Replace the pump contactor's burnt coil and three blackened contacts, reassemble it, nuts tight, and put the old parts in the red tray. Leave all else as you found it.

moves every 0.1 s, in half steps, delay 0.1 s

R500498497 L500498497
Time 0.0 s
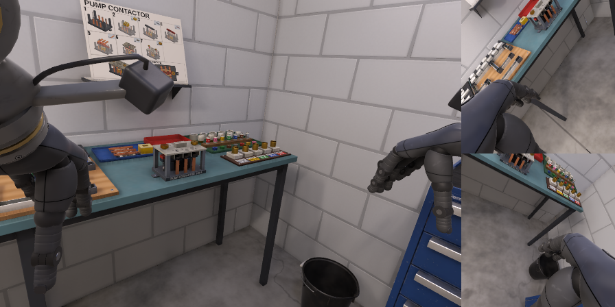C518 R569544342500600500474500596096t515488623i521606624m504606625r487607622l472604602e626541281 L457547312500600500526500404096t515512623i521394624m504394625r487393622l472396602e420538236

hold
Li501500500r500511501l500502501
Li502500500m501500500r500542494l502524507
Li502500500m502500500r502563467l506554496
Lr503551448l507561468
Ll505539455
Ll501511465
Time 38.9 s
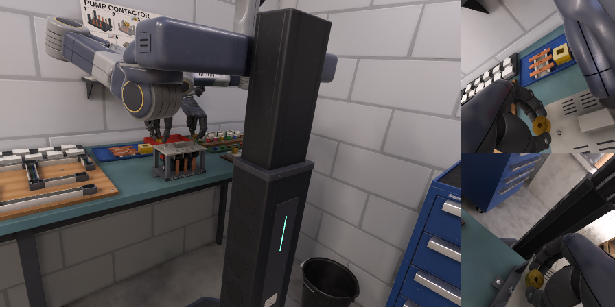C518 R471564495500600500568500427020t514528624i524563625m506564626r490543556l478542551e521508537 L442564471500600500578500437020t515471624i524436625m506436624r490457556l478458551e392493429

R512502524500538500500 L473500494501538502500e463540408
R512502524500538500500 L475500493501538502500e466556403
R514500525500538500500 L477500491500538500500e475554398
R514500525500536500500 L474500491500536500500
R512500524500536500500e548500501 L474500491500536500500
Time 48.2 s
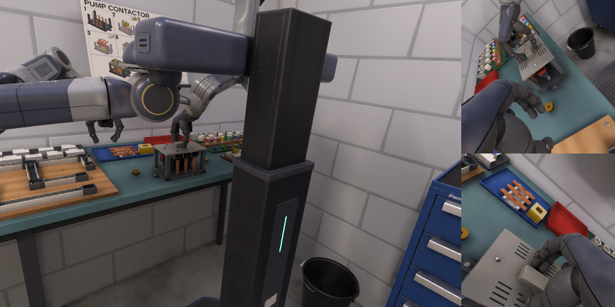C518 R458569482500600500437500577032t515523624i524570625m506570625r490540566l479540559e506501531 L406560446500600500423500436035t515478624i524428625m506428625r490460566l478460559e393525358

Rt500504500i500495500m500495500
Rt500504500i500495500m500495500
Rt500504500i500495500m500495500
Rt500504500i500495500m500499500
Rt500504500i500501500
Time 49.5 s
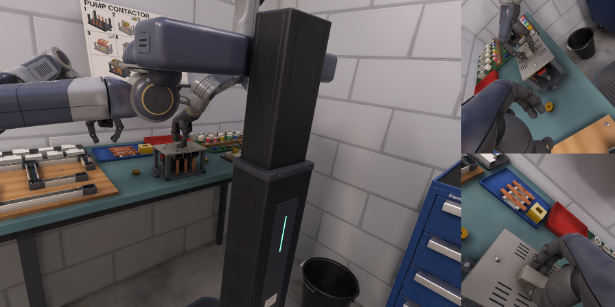C518 R458569482500600500437500578016t515531624i523563625m506563625r490540561l479540555e506501531 L406560446500600500423500436035t515478624i524428625m506428625r490460566l478460559e393525358

hold
Rr500501497l500500498 Li500499500
Lt500504501i499494502m500504498
Rr500501498l500500498 Lt500514502i497483503m499516488
Lt500525500i494474500m499524471
Lt500528498i493474497m500523457
Rr500501499l500501499 Lt500521497i494483496
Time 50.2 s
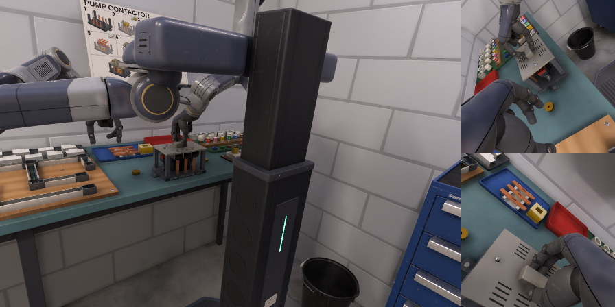C518 R458569482500600500437500578016t515531624i524563625m506563625r490541557l479541552e506501531 L406560446500600500423500436054t515497626i520406627m505450603r490460566l478460559e393525358

Lm501503484
Lm500501494
Lm500500495
R503496500 Lt500496501i500504501
R503480500 Lt500489502i499512502
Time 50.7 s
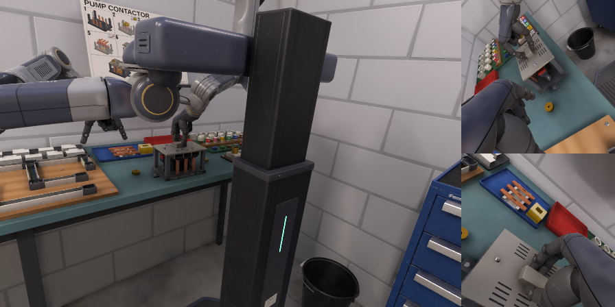C518 R458569482500600500437500578016t515531624i524563625m506563625r490542556l478542551e506501531 L406560446500600500423500436072t515512623i515394624m506457575r490460566l478460559e393525358

R503462500e513476499 Lt500488501i500511501
R503452500e516474500 Lt500487500i500513500
R502452506e521480503 Lt500490500i500511500
R499464535e550490518 Lt500489500i500512500
R495476571e580498528 Lt500487500i500513500
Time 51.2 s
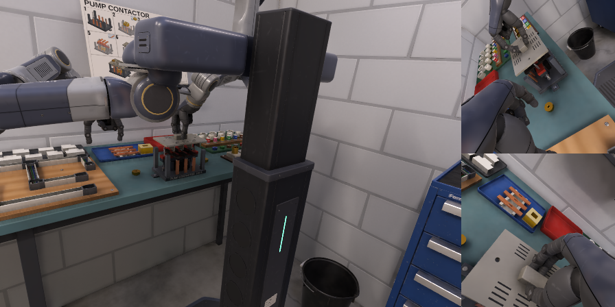C518 R458561482500600500437500578016t516531624i524562625m506562625r490542556l478542551e509497531 L406560446500600500423500436046t515496624i515412625m506457574r490460566l478460559e393525358

R493488593e596508531 Lt500489500i500512500
R493496602e596516525 Lt500490500i500512500
R493500604e589518518 Lt500491500i500511500
R490500604e576520511 Lt500491500i500505500
R490506601e562522507 Lt500500499
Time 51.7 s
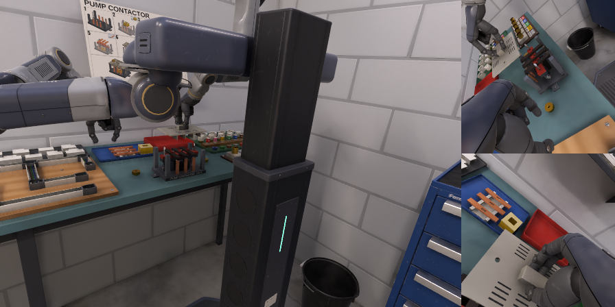C518 R456558510500600499437501578016t516531624i524562625m506562625r490542556l478542551e536500538 L407560446500600500423500436019t515478625i515432626m506457574r490460566l478460559e393525358

R493518596e551528506 Lt501495499i501508499m500499499r500500499
R495548571e527534506 Lt500497500i500502500m500499500r500499500
R497576537e507542508 Lt500495499i500505499
R499578511t501520493i498489496m500490496r499501499 Lt501488497i501511497m500500498r500499498l501500498
R500560500 Lt500499500i500498500m500500501r500501500l500501500
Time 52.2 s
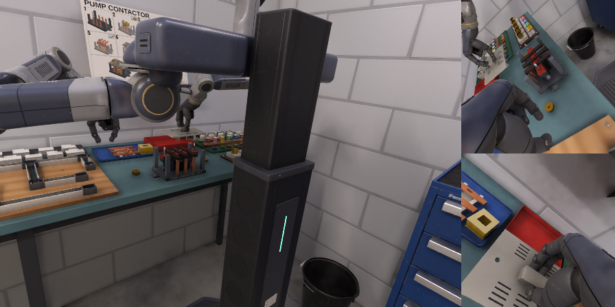C518 R454571529500600499437501577016t516531624i524562625m506562625r490542556l478542551e543510539 L407560446500600500423500436010t515472624i516437625m506456574r490459566l478460559e393525358

R502532496 Li499495501r500501501
Lt499505502
hold
hold
hold
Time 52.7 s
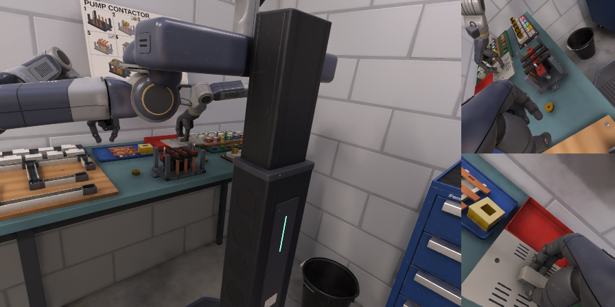C518 R454577528500600500437500577016t515531624i524562625m506562625r490543556l478542551e542513540 L407560446500600500423500436012t515472624i515435625m506456575r490460566l478461559e393525358

hold
R502516499
R502534499501500502500
R502540499e493520501
R502536499
R502528499
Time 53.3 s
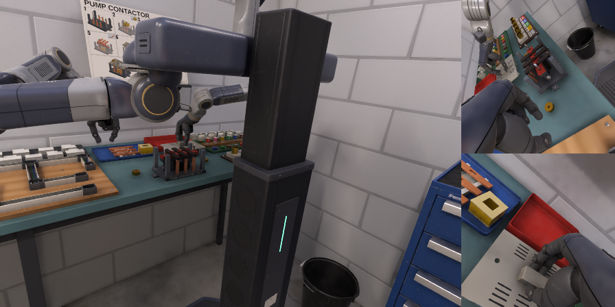C518 R453585529500600500437499577016t515531624i524562625m506562625r490543556l478542551e541518540 L407560446500600500423500436012t515472624i515435625m506456575r490460566l478461559e393525358

R502518499
hold
hold
hold
hold
R502500499t501516495i499492497m500492497
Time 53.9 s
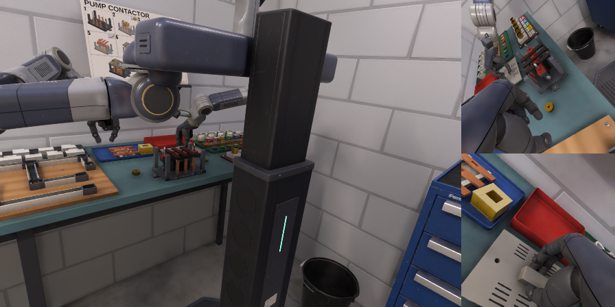C518 R453588528499600500437499578016t515531624i524562625m506562625r490543556l478542551e541520540 L407560446500600500423500436012t515472624i515435625m506456575r490460566l478461559e393525358

Rt500505499i499497499m500497499
Rt500499500i500501500m500501500
Rt500498500i500502500m500502500
Rt500497500i500503500m500503500
Rt500496500i500504500m500504500
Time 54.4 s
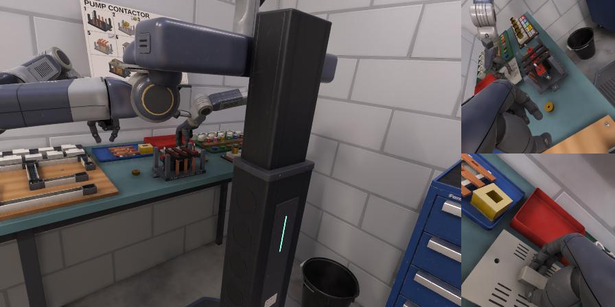C518 R453588528499600500437499577021t515528624i524564625m507564626r490543556l478542551e541520540 L407560446500600500423500436012t515472624i515435625m506456575r490460566l478461559e393525358

Rt500493500i500508500m500508500r500498504l500498504
Rt500495500r500499504l500499503
Rr500498507l501498506
Rt500499500l501500503
R503496500r500500504l500500503 L507500502
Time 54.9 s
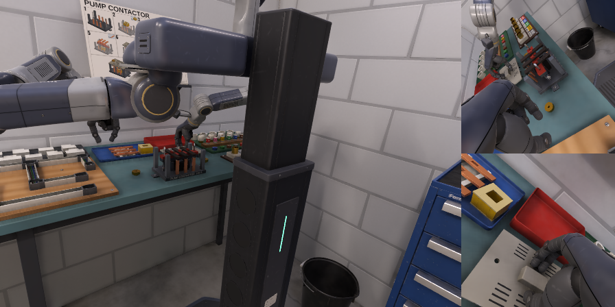C518 R453588528499600500437499577035t515522624i524572625m507573626r490540562l479540556e541520540 L407560446500600500423500436012t515472624i515435625m506456575r490460566l478461559e393525358

R503482500r500500502l500500502 L529500512503500503500
R504462499r500500502 L554502525507500508500
R513434502500496500500e519456497 L577504537512500511500e489498518
R528416508500492500500r500500502l501500501e543442492 L590504543515500511500e484490524
R557422514500482500500e588450482 L596504544516500512500e477484538
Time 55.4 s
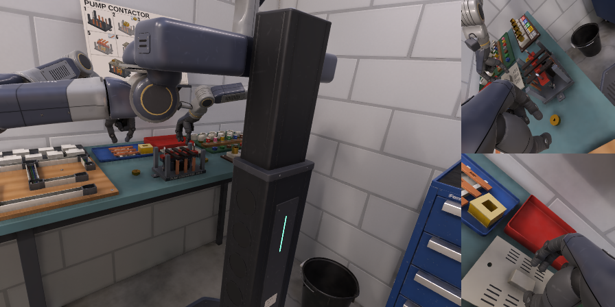C518 R456575529499600500435499576036t515522624i524572625m507573626r490541565l478540558e546511539 L421561454493599507423499436012t515472624i515435625m506456575r490460566l478461559e391525362

R584442520500472500500e627466467 L597504545516500512500e472478556
R597454527500468500500l500499501 L597506548516500512500e465466575
R601460528500466500500 L597508548516500512500e463458595
R600462527500464500500 L595512545515500511500
R599462525500464500500 L588520540515500511500
